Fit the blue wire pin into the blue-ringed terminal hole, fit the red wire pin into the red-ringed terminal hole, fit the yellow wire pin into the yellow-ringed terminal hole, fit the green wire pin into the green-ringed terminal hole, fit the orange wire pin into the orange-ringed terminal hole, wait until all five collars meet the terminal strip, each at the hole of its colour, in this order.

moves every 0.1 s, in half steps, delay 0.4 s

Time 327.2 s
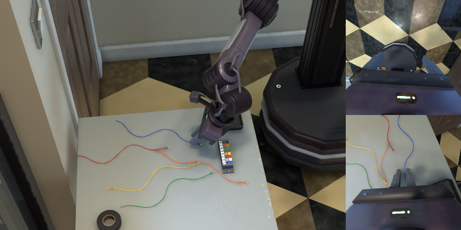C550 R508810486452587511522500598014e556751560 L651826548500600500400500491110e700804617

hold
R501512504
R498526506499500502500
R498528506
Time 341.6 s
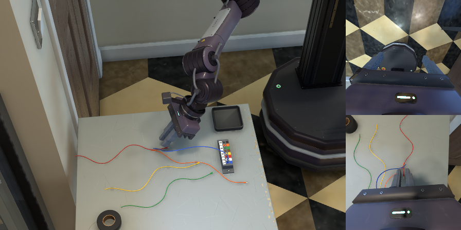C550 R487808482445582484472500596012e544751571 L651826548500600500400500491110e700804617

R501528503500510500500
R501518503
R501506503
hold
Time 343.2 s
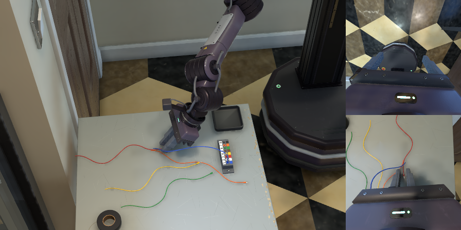C550 R486814482444582488479500598012e546753569 L651826548500600500400500491110e700804617

R503500503500500500497
hold
hold
R516482503499502504506
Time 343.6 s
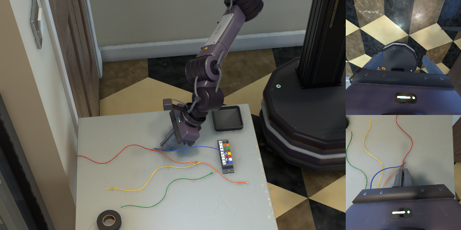C550 R487814482444582487478500598004e546753569 L651826548500600500400500490110e700804617

R535464501498504512500e496502505
R557454499497508518500e499504502 L501498503
R578458499496508520500
R591474497497508524500
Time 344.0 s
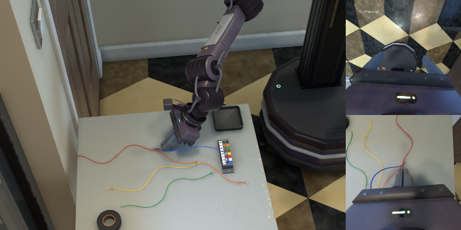C550 R487814482443581488478500598002e546753570 L651826548500600500400500490110e700804617

R592490495496510526500
R583502495497510524500
R570510497498508520500
R548514500498506512500
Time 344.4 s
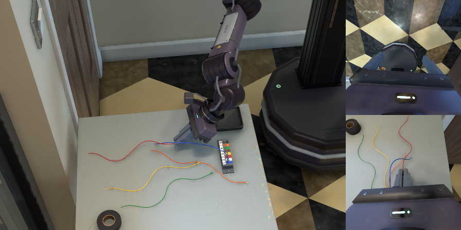C550 R501805481432573488483500599003e547757570 L651826548500600500400500491110e700804617

R530516503498502506500
R519512506
R515504505
R511500504
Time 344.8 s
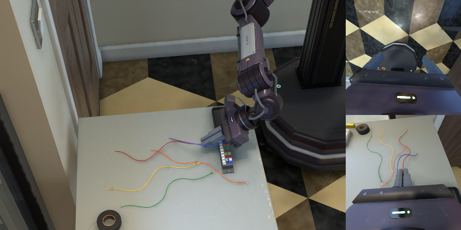C550 R518807480421560492489500599003e553762567 L651826548500600500400500491110e700804617

R510498503
R510492503
R511488504501500498500
R510490503502500486506
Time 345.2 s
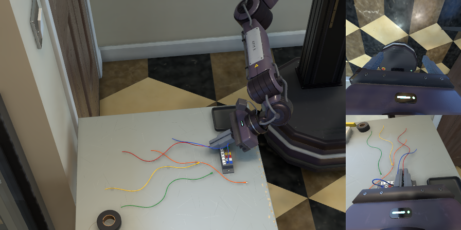C550 R521809480420559492490500599003e554764568 L651826548500600500400500491110e700804617

R508494502503500471500
R506498502502500465500e512494487
R505500504504500466500
R508498502504500466500
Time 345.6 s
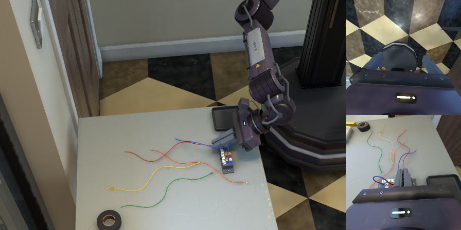C550 R523808480421560492490500600003e555765567 L651826548500600500400500491110e700804617

R508500502504500466500
R505498504502500465500
R503498503502500467500
R507494504502500482500
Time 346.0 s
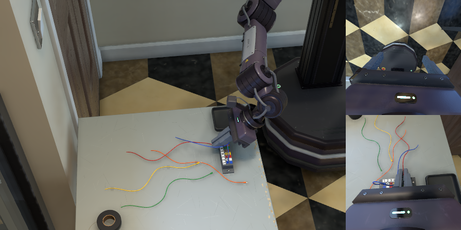C550 R523808480438578494491500600003e558764565 L651826548500600500400500490110e700804617

R509490505
R509490505500500500500
Re504506499
R503496503
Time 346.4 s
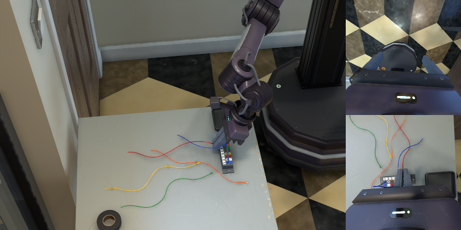C550 R523809480459591496490500600003e559760562 L651826548500600500400500490110e700804617

hold
hold
hold
hold
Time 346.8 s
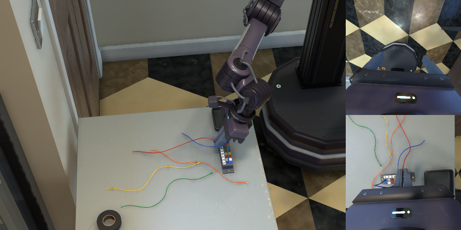C550 R524808480460591496490500600003e560761562 L651826548500600500400500491110e700805617

R499486504
R499476502
R507476492499500504500
R516484482499500510500
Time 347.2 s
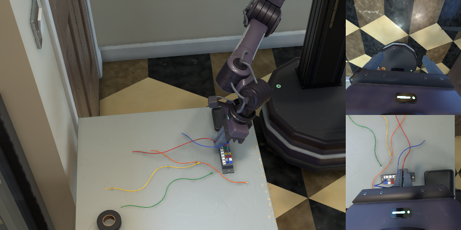C550 R524808480459591496490500600003e560761562 L651826548500600500400500491110e700804617

R523492472500500515500
R525498468498500514500
R518500476497500510500
R512504487498498506500
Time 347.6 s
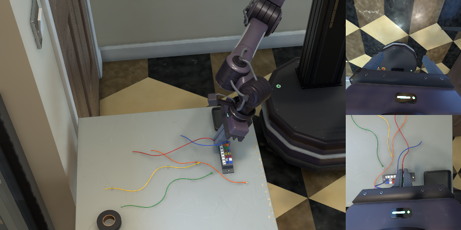C550 R525804478458590496490500600003e561759560 L651826548500600500400500491110e700804617

hold
R504498501
R503498503
hold
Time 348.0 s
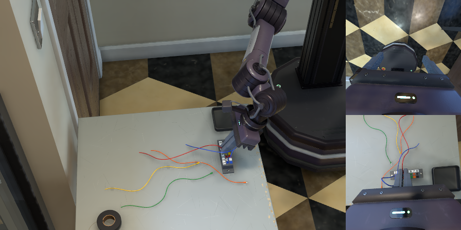C550 R529805472450586495490500600003e563758558 L651826548500600500400500490110e700804617

hold
hold
R503500503500500500504
R506502502
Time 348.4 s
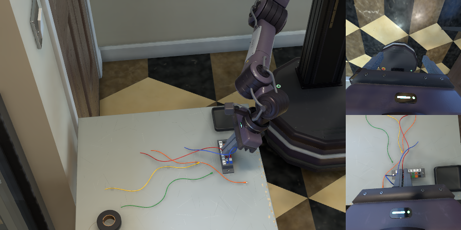C550 R529805471449586495490500599003e563758558 L651826548500600500400500491110e700804617

R505504504
R503504503
R501504504
R501504504
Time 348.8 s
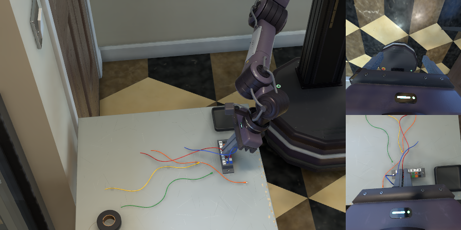C550 R529806471449586495490500599003e563758558 L651826548500600500400500490110e700804617

R503506503
R503506503
hold
hold
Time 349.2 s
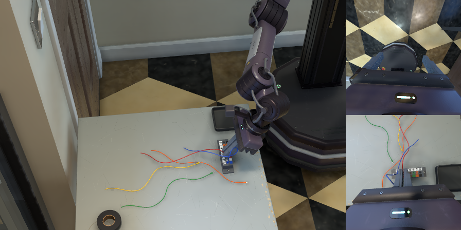C550 R530807471449586495490500599003e563758558 L651826548500600500400500491110e700804617

hold
R493490508500500508500
R481482513497502518500
R472484516495502528500
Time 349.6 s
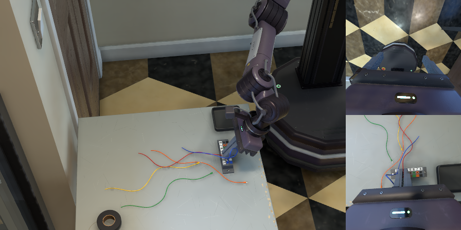C550 R530808471449586495490500599003e563759558 L651826548500600500400500491110e700804617

R469492520496500532500
R480506517499498525500
R493516510500500515500
R503510505
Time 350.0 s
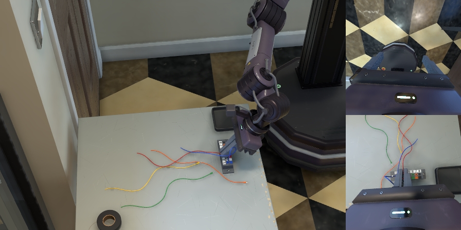C550 R527806473442581494491501600003e561761561 L651826548500600500400500491110e700804617

R509500505501500498500
R509494505501500484500
R507496504503500471500
R507496504504500468500e512480483
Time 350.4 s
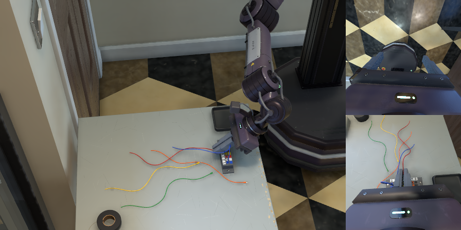C550 R523809475429571493490500600003e558763564 L651826548500600500400500491110e700804617

R510496503504500468500
R510494503503500470490
R507496504502500480500
R505496504500500492500
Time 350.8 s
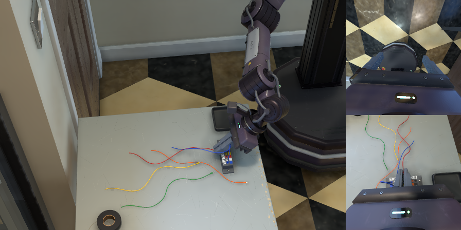C550 R524808475441580494490500600001e560761562 L651826548500600500400500491110e700804617

hold
hold
hold
hold
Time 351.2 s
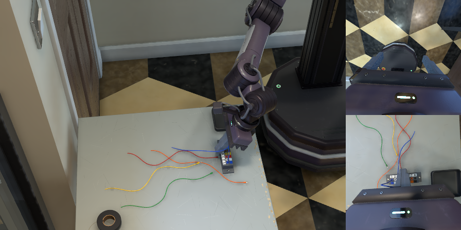C550 R525808475456590496490500600000e561758560 L651826548500600500400500490110e700804617

hold
hold
hold
hold
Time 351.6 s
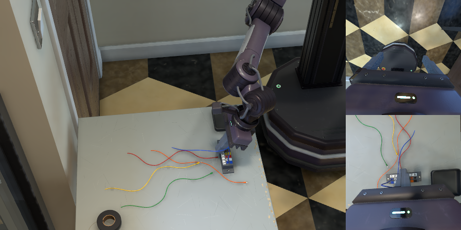C550 R525808475456590496490500600000e561758560 L651826548500600500400500490110e700804617

R492486504502500488514
R482476503502500473500
R475476507502500467500
R470484509504500468500
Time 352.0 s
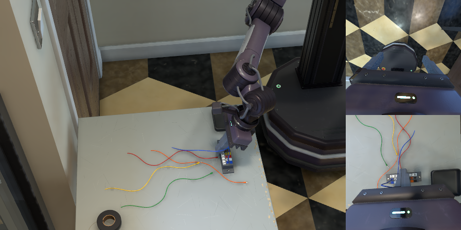C550 R525808475456590496490500600000e561758560 L651826548500600500400500490110e700804617

R470490508503500471500
R474492509501500475500e493456496
R487494508500500485500e496486501
R498496506e499506502
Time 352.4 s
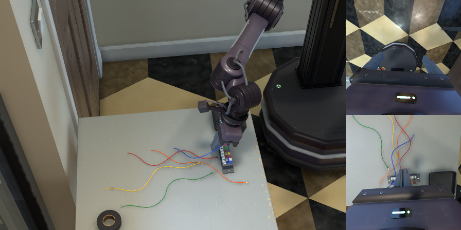C550 R520805476475597498491500600014e559746557 L651826548500600500400500491110e700804617

Re502510501
hold
Re502508501
hold
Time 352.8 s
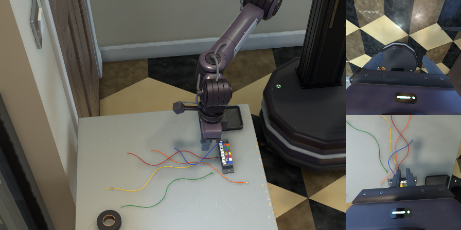C550 R515804476490600499491500600014e558741557 L651826548500600500400500490110e700804617

hold
hold
hold
hold
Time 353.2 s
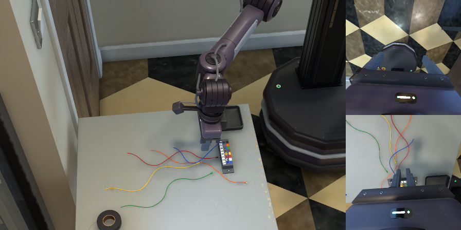C550 R515804476490599499491500600014e558742557 L651826548500600500400500490110e700804617

R506498508
hold
hold
hold
